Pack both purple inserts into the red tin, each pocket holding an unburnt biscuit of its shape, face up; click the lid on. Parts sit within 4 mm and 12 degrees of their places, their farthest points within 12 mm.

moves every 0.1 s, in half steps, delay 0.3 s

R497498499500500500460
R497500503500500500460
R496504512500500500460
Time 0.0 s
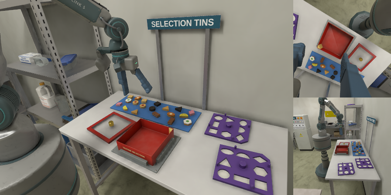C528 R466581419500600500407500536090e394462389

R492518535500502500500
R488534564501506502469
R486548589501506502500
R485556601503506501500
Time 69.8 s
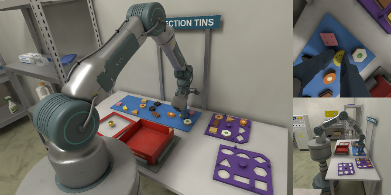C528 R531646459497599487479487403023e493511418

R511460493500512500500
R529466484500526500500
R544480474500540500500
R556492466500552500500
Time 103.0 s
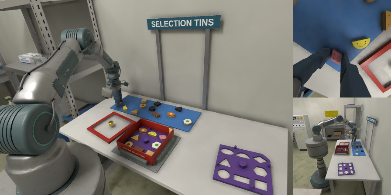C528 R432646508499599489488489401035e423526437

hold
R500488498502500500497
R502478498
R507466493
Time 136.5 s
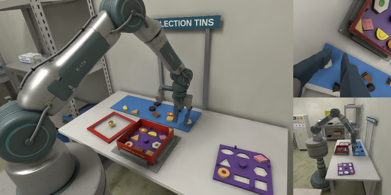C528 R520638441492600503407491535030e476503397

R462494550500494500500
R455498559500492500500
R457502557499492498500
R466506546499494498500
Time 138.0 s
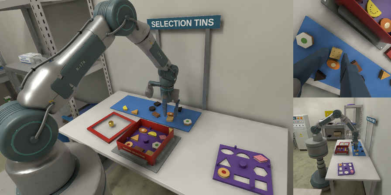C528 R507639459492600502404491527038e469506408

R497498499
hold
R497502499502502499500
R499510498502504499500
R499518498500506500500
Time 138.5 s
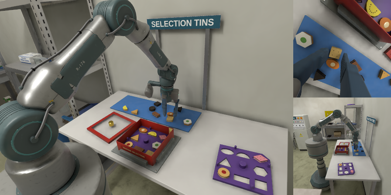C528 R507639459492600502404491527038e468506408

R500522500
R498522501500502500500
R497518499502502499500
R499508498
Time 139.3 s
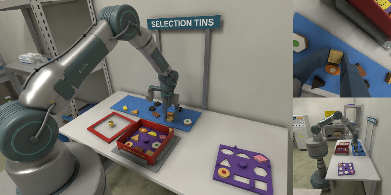C528 R507646459492600503405491530038e470511409

hold
hold
hold
hold
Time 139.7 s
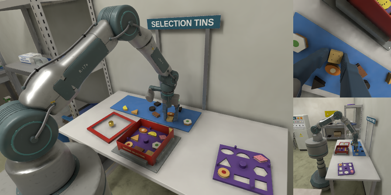C528 R507646459492600503405491530037e470511409

hold
R497490499
R499478498
R502466493
R508460482
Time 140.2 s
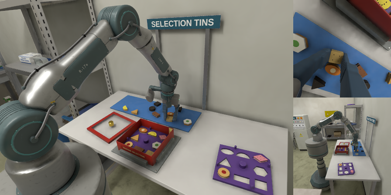C528 R507646459492600503405491530033e470511409

R525468457500502500500
R540480434
R551490417500504500500
R556494411
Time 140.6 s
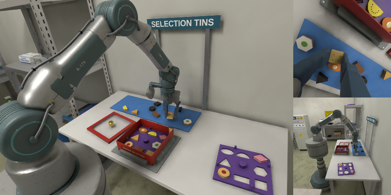C528 R509639456492600503405491531033e470507407

R557498409497504499500
R557498409497504499500
R556498409500504500500
R558498408500504500500
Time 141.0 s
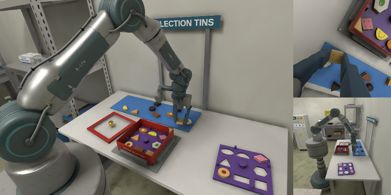C528 R521638439492600504406491533033e476503397

R557498409
R557496408499504498500
R556496408
R556496410499504498500
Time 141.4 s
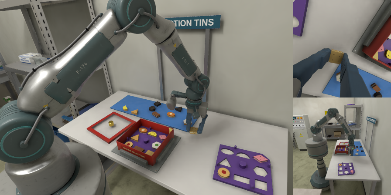C528 R534638419491600504407491536033e483502386

R556498409497504499500
R557498408497504499500
R559498409
R557496409500504500500
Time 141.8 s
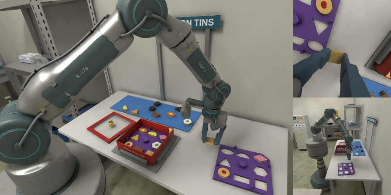C528 R546638399492600504408491538033e490503375

R556496409500504500500
R556496410499504498500
R553498413499504498500
R549500419
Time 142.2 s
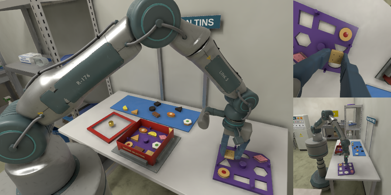C528 R559638379491600504409490541033e496507363

R540502434499502498500
R530504450
R517504468499502498500
R509504482
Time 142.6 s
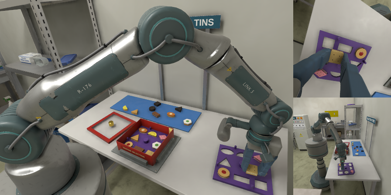C528 R571638361492600505410491543033e502513352

R502504495
R499502498
R497500499
hold
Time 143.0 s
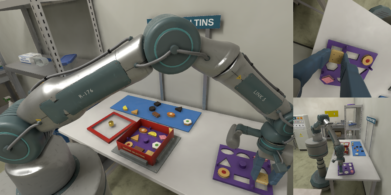C528 R574640355492600505411491544033e504517348

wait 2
R496502497
R496508497500498500500
R496514497
R496516497500498500500
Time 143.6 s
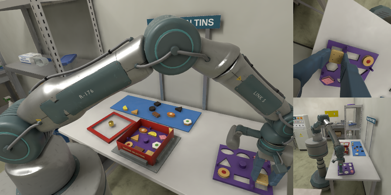C528 R574640355493600504411491544033e504517348

R496516497
R499512498
R499508498
hold
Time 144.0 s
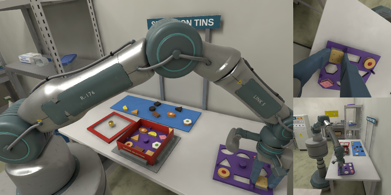C528 R574644355492600504410491543033e505519348

R497502499
hold
hold
hold
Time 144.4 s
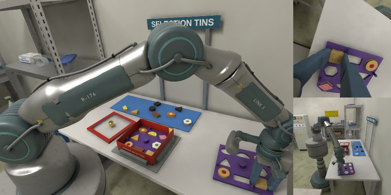C528 R574646355492600504410491543033e506521348

hold
hold
hold
R497498499500500500500
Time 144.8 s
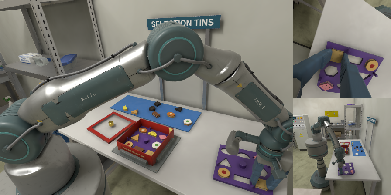C528 R575646355493600504410492543030e506521348

hold
R497498499
hold
hold
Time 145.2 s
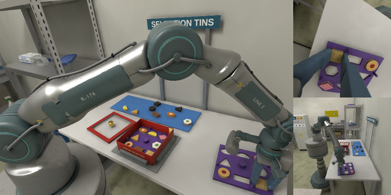C528 R575645355493600504410493543030e506520348

R496498500500500500507
hold
hold
hold
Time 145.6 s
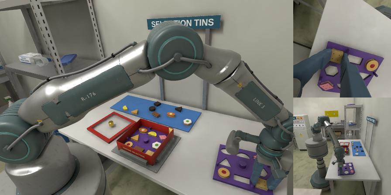C528 R575645355493600504410492543030e506520348

hold
hold
R497488499
R497476499
R495456503
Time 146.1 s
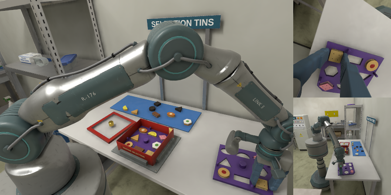C528 R575646355493600504410492543037e506520348

R490440507500498500500
R474436524500496500500
R455446543501492502491
R438462560501490502500
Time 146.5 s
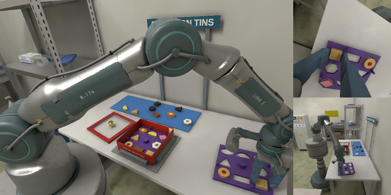C528 R574641355493600504410492543037e504517348

R430478571501488502500
R426488575501486502500
R425494575501486502500
R426496574501488502500
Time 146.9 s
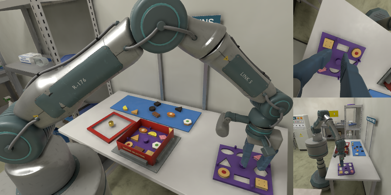C528 R566630364493600503408492538028e497505353

R425498576501488502500
R424498576501488502500
R425496574503486501500
R425496574502486501500
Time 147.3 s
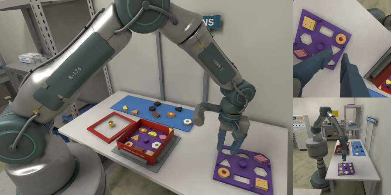C528 R550629380492600503405491529028e490498362

R426496575501488502500
R425498577500488502500
R426498575500486502500
R424496573502488502500
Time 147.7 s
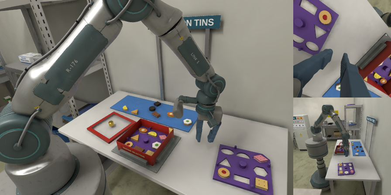C528 R535629397491600502402491519028e483493372

R425496575502488502500
R425498575500486502500
R426498575500486502500
R424500575502488502500
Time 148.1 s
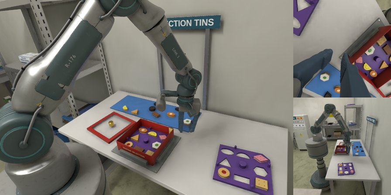C528 R519629414490600501401490510028e475490382

R424502575502488502500
R425504575502486502500
R425508575500488502500
R425510575500488502500
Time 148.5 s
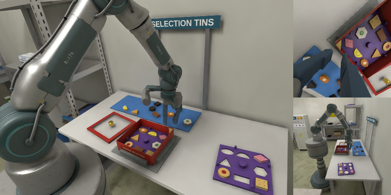C528 R503629430489599500401489500028e467490392

R426508576502486502500
R426508574502486502500
R426510574502488502500
R426510575502488502500
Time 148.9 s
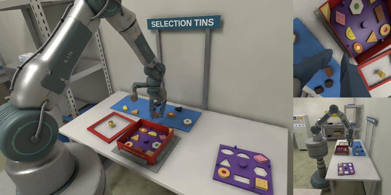C528 R488632447489599498401488490028e459492403

R426508573502488500500
R426508574502488500500
R426508574500486502500
R428510575500486502500
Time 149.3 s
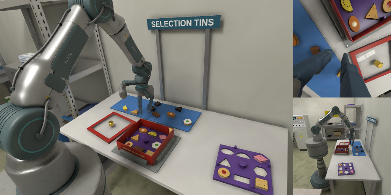C528 R472634464488599497403487480028e450497412

R428510572502488502500
R434508566501488502500
R440506560502490501500
R453506546502492501500
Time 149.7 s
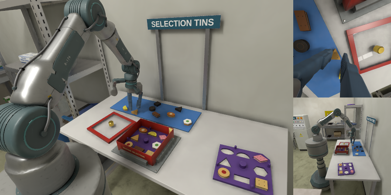C528 R456636481488599495405487471028e441504422

R467504531502494501500
R484500518
R493500508
hold
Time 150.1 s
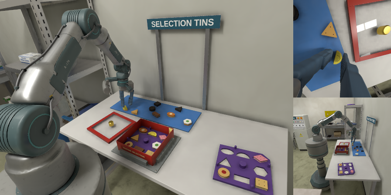C528 R443639494488599494408487464028e433511429

hold
hold
hold
hold
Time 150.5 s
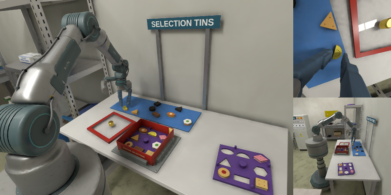C528 R441639497488599495408487463028e432513430

R503498497
hold
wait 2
R499500496500498500500
R498502495
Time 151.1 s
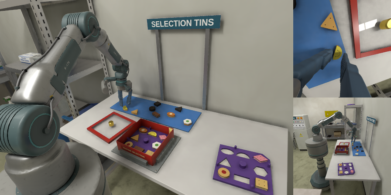C528 R442639497487599495408487463028e432513430

R496510494
R496516494
R498520495
R499520496
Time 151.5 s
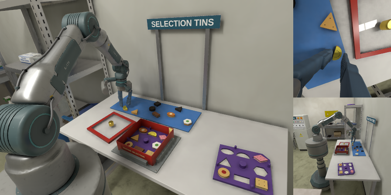C528 R441640496488599495409486462028e432513430

R499516496
R501510498
hold
R501500498
